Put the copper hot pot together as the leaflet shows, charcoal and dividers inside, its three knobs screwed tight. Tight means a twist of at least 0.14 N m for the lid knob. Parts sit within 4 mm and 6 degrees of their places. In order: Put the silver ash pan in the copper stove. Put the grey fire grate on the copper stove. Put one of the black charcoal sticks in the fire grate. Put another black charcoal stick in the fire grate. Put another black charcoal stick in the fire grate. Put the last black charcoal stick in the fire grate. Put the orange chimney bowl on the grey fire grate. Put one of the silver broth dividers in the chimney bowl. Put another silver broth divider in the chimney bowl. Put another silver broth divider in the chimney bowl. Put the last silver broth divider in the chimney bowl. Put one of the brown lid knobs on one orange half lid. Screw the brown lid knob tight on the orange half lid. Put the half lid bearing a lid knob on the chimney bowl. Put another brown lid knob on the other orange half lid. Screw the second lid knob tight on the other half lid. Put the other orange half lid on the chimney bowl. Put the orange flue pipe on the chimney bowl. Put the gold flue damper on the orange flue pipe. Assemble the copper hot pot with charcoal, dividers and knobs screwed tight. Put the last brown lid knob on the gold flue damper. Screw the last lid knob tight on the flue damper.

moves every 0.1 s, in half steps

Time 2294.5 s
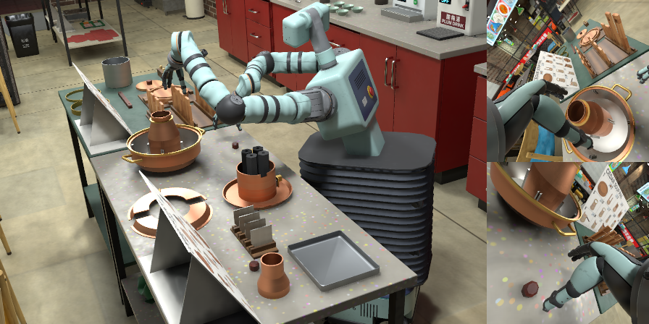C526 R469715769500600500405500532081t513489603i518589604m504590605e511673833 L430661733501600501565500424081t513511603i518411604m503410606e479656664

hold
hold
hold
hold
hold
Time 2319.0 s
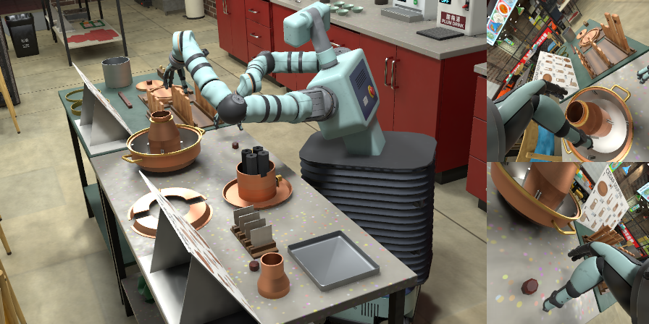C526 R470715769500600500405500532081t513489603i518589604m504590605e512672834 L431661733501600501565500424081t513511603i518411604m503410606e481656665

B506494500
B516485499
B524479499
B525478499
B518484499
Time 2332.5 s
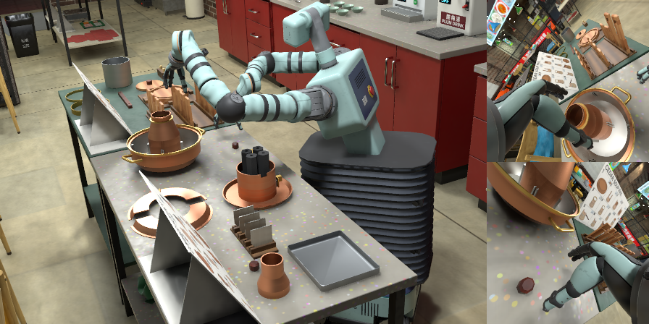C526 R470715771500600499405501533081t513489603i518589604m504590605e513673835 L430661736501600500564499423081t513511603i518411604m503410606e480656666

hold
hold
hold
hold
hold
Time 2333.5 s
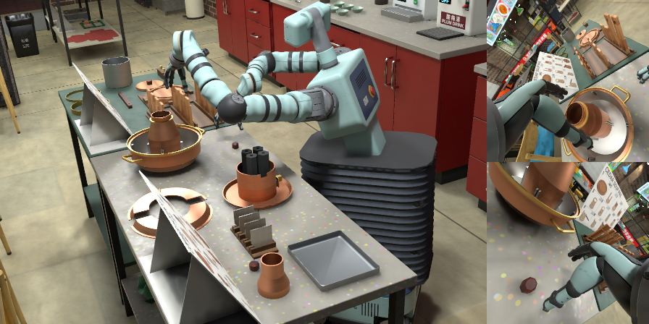C526 R470715770500600500405500532081t513489603i518589604m504590605e513673835 L431661734501600501564500423081t513511603i518411604m503410606e481656666

B516485499
B524478498
B526476498
B520481499
hold
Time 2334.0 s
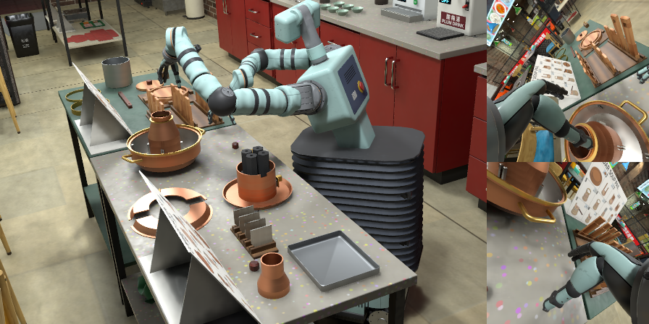C526 R463716787501600499406501533081t513489603i518589604m504590605e507673849 L423661752501600500564499423081t513511603i518411604m503410606e474656680

hold
hold
hold
hold
hold
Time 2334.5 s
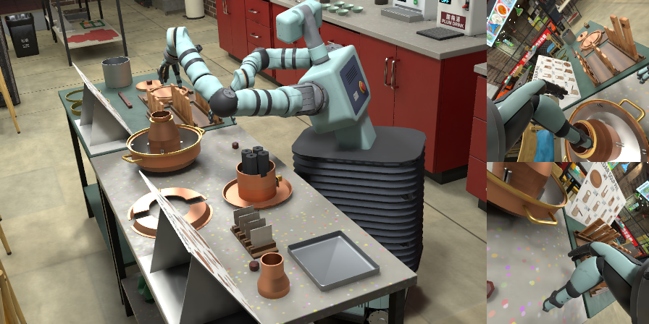C526 R464715784500600500406500533081t513489603i518589604m504590605e507673849 L425661749501600501564500423081t513511603i518411604m503410606e474656680

hold
hold
hold
hold
hold
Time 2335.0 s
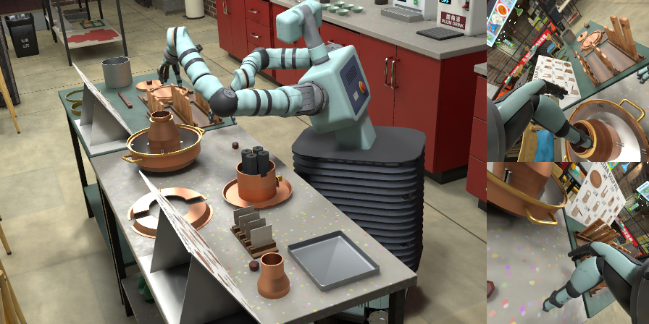C526 R464715784500600500406500533081t513489603i518589604m504590605e507673849 L425661749501600501564500423081t513511603i518411604m503410606e474656680

hold
hold
hold
hold
hold
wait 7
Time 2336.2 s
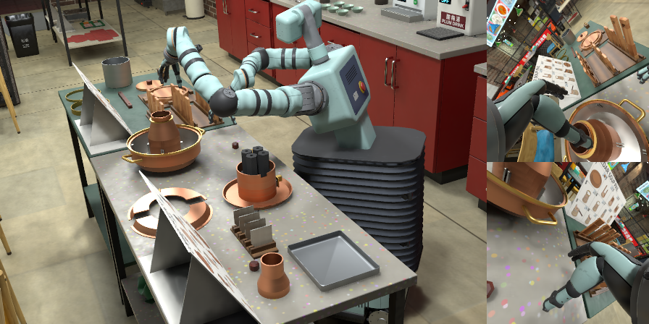C526 R464715784500600500406500533081t513489603i518589604m504590605e507673849 L425661749501600501564500423081t513511603i518411604m503410606e474656680

B496504500
B487514500
B478524501
B475527501
B478523501
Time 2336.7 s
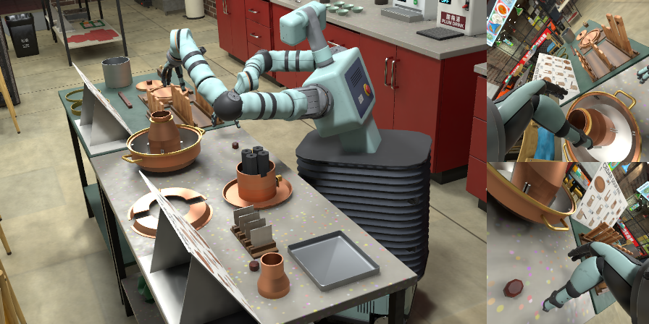C526 R469714773500600500405500533081t513489603i518589604m504590605e511672837 L429660737500600501564500423081t513511603i518411604m503410606e479656668

B487513501
hold
hold
hold
hold
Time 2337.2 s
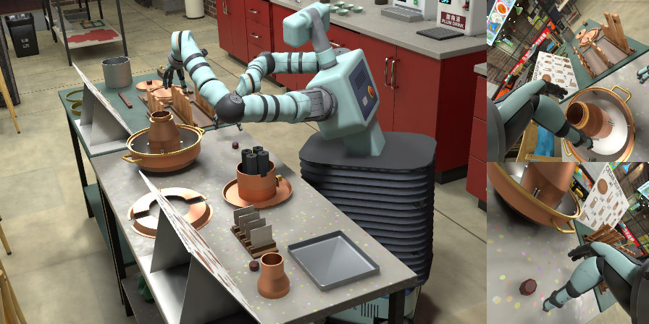C526 R470715770500600499405501533081t513489603i518589604m504590605e513673834 L430661735501600500564499423081t513511603i518411604m503410606e480656665

hold
hold
hold
hold
hold
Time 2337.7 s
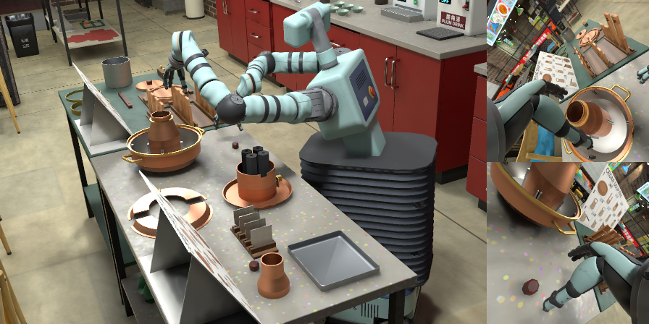C526 R470715769500600500405500532081t513489603i518589604m504590605e513673833 L430661733501600500564500423081t513511603i518411604m503410606e480656664

hold
hold
hold
hold
B504495500
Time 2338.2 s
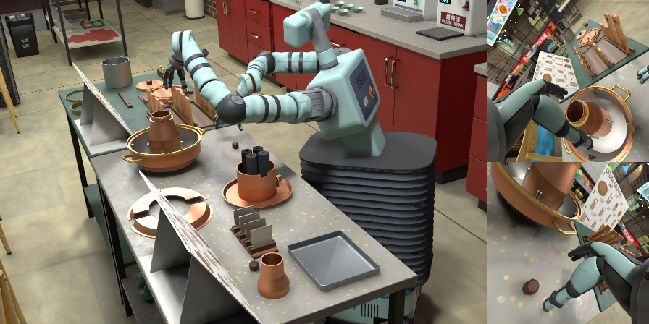C526 R470715768500600500405500532081t513489603i518589604m504590605e513673833 L431661733501600501564500423081t513511603i518411604m503410606e480656664

B513485500
B520476500
B522473500
B518478500
B509489500
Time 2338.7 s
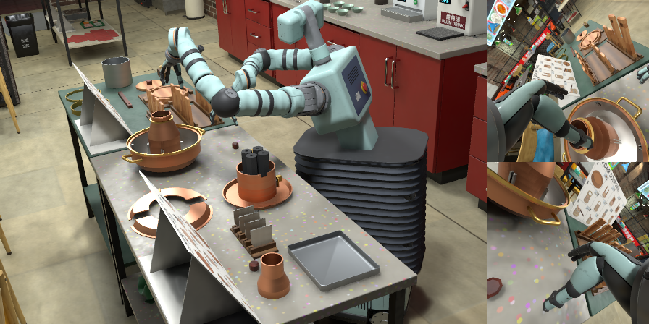C526 R465715784500600499405501533081t513489603i518589604m504590605e509673847 L426661749501600500564499423081t513511603i518411604m503410606e476656679

hold
hold
hold
hold
hold
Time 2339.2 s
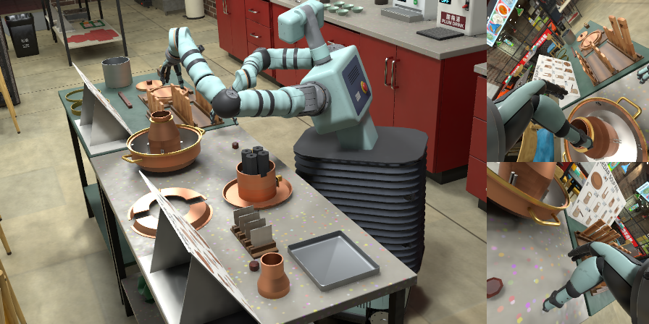C526 R466715783500600500405500532081t513489603i518589604m504590605e508673848 L426661747501600501564500423081t513511603i518411604m503410606e476656679

hold
hold
hold
hold
hold
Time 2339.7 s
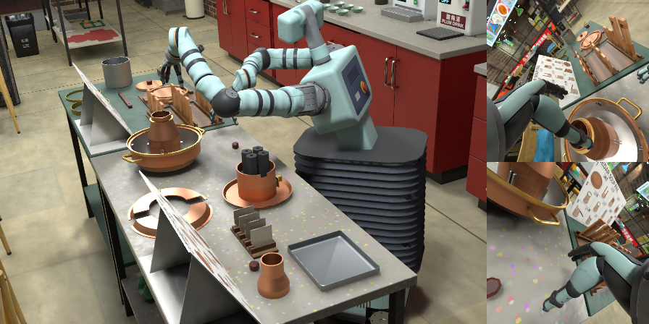C526 R466715783500600500405500532081t513489603i518589604m504590605e508673848 L426661748501600501564500423081t513511603i518411604m503410606e476656679

hold
hold
hold
hold
hold
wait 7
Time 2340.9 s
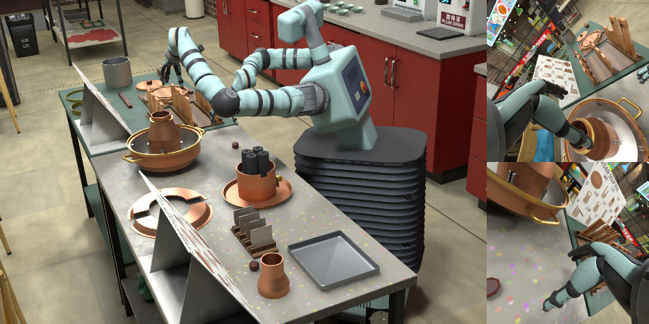C526 R466715783500600500405500532081t513489603i518589604m504590605e508673848 L426661748501600501564500423081t513511603i518411604m503410606e476656679

B499501500
B494509501
B486520501
B480527502
B481526502
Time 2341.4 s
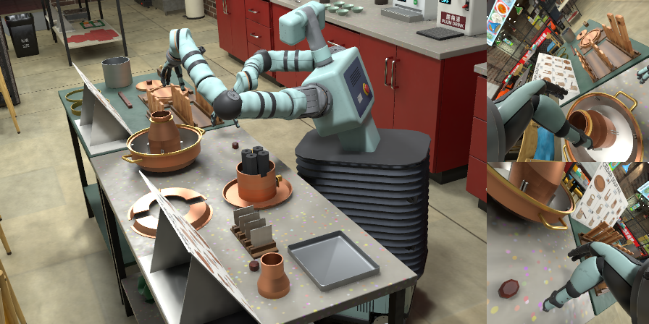C526 R468715774500600500405500532081t513489603i518589604m504590605e510672838 L428661739501600500565500424081t513511603i518411604m503410606e478656669

B488517501
hold
hold
hold
hold
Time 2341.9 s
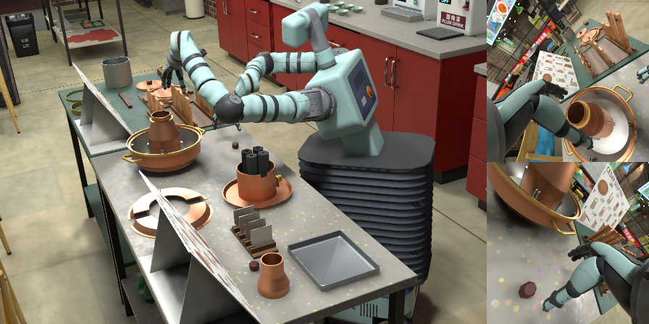C526 R468715770500600499405501532081t513489603i518589604m504590605e511673834 L429661735501600500565499424081t513511603i518411604m503410606e479656665

hold
hold
hold
hold
hold
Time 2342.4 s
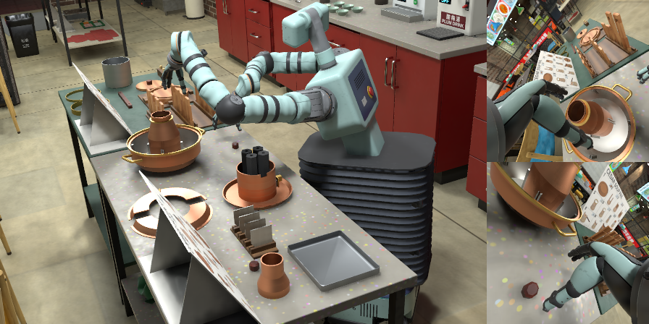C526 R469715768500600500405500532081t513489603i518589604m504590605e511673833 L429661733501600500565500424081t513511603i518411604m503410606e479656664

hold
hold
hold
hold
B505494500
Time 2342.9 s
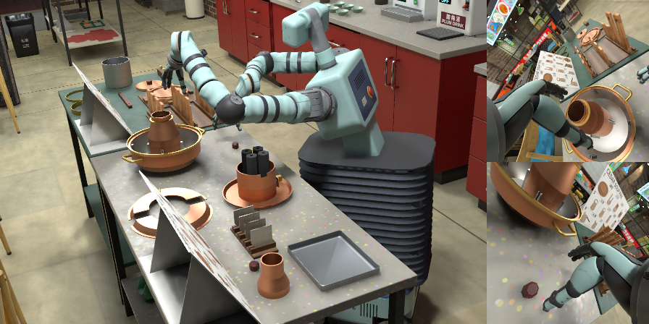C526 R469715768500600500405500532081t513489603i518589604m504590605e511673833 L430661733501600501565500424081t513511603i518411604m503410606e479656664

B514483499
B520474499
B521473499
B515480499
hold
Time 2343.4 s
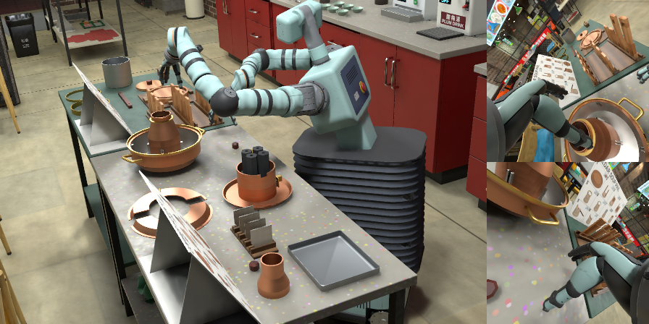C526 R464715785500600499405501532081t513489603i518589604m504590605e508673848 L425661750501600499564499424081t513511603i518411604m503410606e475656679

hold
hold
hold
hold
hold
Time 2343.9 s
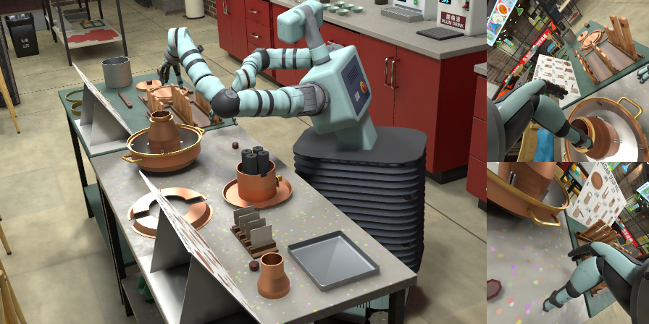C526 R465715783500600500405500532081t513489603i518589604m504590605e508673848 L426661747501600501564500424081t513511603i518411604m503410606e475656679

hold
hold
hold
hold
hold
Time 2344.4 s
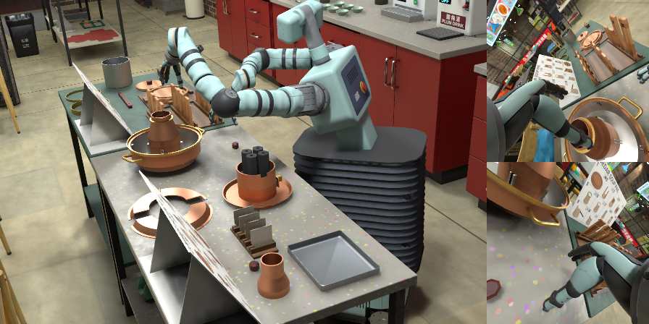C526 R465715783500600500405500532081t513489603i518589604m504590605e508673848 L426661747501600501564500424081t513511603i518411604m503410606e475656679

hold
hold
hold
hold
hold
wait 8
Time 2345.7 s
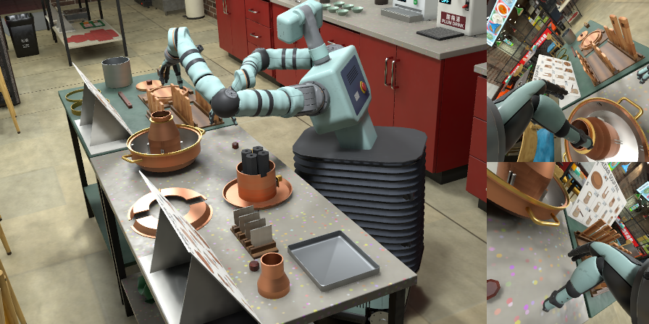C526 R465715783500600500405500532081t513489603i518589604m504590605e508673848 L426661747501600501564500424081t513511603i518411604m503410606e475656679

B495506500
B487516500
B480524500
B479525500
B485518500
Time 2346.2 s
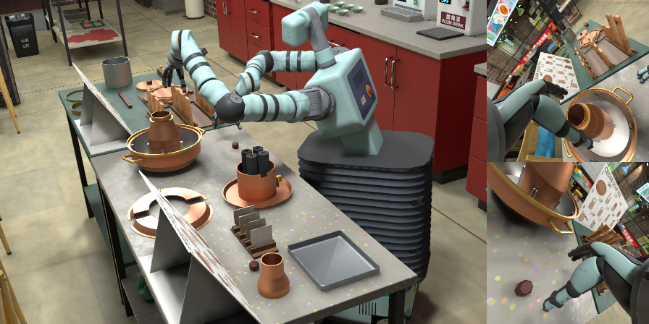C526 R469714769500600501405500532081t513489603i518589604m504590605e511672836 L430660733500600501564501424081t513511603i518411604m503410606e479656667

hold
hold
hold
hold
hold
